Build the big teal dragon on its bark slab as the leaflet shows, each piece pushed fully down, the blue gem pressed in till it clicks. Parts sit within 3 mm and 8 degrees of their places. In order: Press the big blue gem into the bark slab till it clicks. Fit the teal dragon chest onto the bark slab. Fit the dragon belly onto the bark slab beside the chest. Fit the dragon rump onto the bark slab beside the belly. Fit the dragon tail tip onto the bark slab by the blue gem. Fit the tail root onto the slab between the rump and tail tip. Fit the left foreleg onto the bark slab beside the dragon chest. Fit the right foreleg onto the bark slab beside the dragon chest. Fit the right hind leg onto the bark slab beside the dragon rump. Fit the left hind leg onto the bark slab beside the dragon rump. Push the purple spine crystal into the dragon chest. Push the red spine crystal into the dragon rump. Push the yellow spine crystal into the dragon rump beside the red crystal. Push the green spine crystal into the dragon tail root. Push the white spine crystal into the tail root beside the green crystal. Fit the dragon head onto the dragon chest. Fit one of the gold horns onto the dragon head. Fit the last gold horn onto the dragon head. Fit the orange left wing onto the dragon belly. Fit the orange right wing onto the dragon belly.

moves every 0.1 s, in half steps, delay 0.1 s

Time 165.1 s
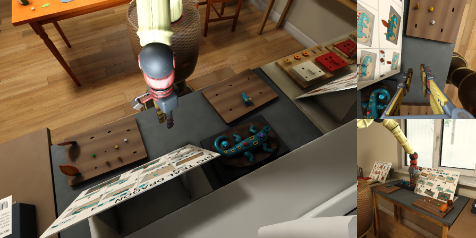C559 R483642332501600500446501584024e484497406

R368510459
R368510459500504502500
R372518459
R376526461498504502500
R398540470
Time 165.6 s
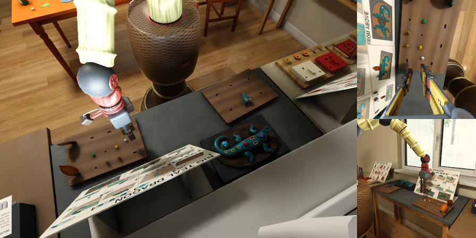C559 R450646322502600501448500586023e468505398

R425548478
R459544488
R482532493
R496516498
hold
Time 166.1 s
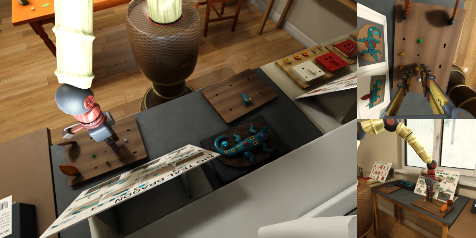C559 R436656317501600500449500586023e458515391

hold
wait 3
R502498502
hold
R502496502
hold
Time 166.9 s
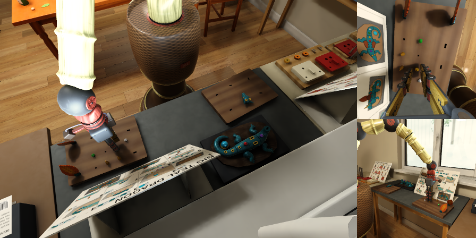C559 R437657317501600500449500586024e458515391

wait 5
R500506504
R500514504500500502500
R500520504
R502514502
hold
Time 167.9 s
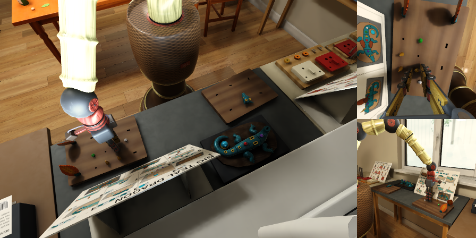C559 R436660317500600500449500586023e458517390

hold
R500496504
R500498504500500500476
R500498502
hold
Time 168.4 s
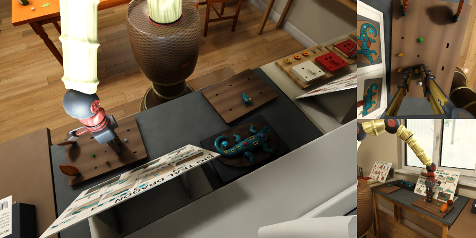C559 R437661318500600500449500586024e458518389

hold
hold
hold
hold
hold
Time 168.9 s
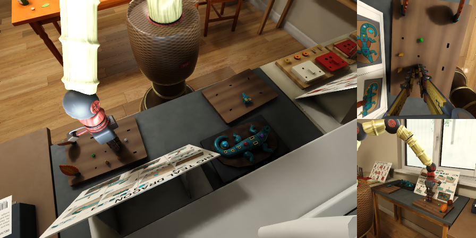C559 R437661317500600500449500586010e458518389

hold
hold
R500494502
R500488502
R500480502
